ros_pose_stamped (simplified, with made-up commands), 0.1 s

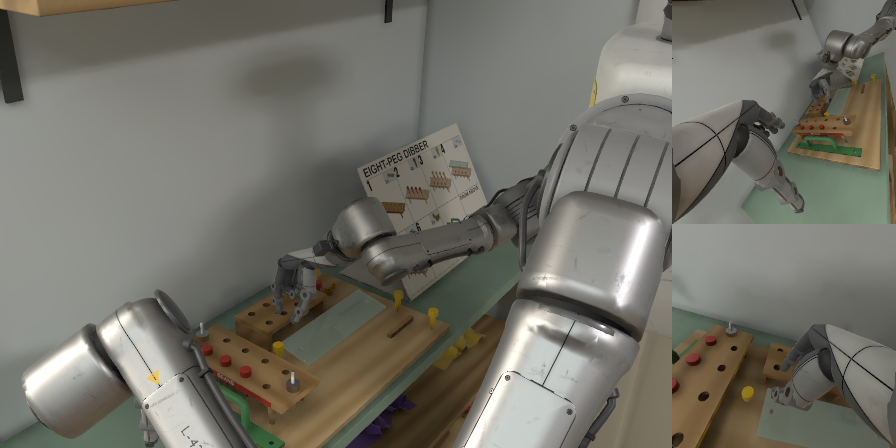R 593 -70 93, 10 31 -94, 95 -31 0, 15, tips 15 28 134, 16 73 135, 7 46 79, -11 44 71. L 533 311 219, 12 -34 -93, -55 76 -35, 104, tips 9 10 133, 25 -112 135, 7 -113 135, -11 -113 131. Camera 44 778 759, 42 -79 -44, -88 -48 2
right_pose: {position: {x: 0.5933, y: -0.0705, z: 0.0934}, orientation: {x: -0.799, y: -0.577, z: -0.134, w: 0.098}}
right_gripper: {position: 0.0153}
right_thumb: {thumb_x: 0.0149, thumb_y: 0.0283, thumb_z: 0.1341}
right_index: {index_x: 0.0163, index_y: 0.0732, index_z: 0.1353}
right_middle: {middle_x: 0.0069, middle_y: 0.0464, middle_z: 0.0786}
right_ring: {ring_x: -0.0106, ring_y: 0.0437, ring_z: 0.0707}
left_pose: {position: {x: 0.5327, y: 0.3114, z: 0.2193}, orientation: {x: -0.295, y: 0.938, z: -0.182, w: 0.006}}
left_gripper: {position: 0.1037}
left_thumb: {thumb_x: 0.0088, thumb_y: 0.0099, thumb_z: 0.1331}
left_index: {index_x: 0.0249, index_y: -0.1125, index_z: 0.1348}
left_middle: {middle_x: 0.0065, middle_y: -0.1125, middle_z: 0.1353}
left_ring: {ring_x: -0.0114, ring_y: -0.1132, ring_z: 0.1313}

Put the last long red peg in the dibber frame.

right_pose: {position: {x: 0.5997, y: -0.1242, z: 0.0946}, orientation: {x: -0.794, y: -0.584, z: -0.137, w: 0.099}}
right_thumb: {thumb_x: 0.0148, thumb_y: 0.0279, thumb_z: 0.1342}
right_index: {index_x: 0.0162, index_y: 0.0725, index_z: 0.1353}
right_middle: {middle_x: 0.0070, middle_y: 0.0466, middle_z: 0.0799}
right_ring: {ring_x: -0.0106, ring_y: 0.0439, ring_z: 0.0708}
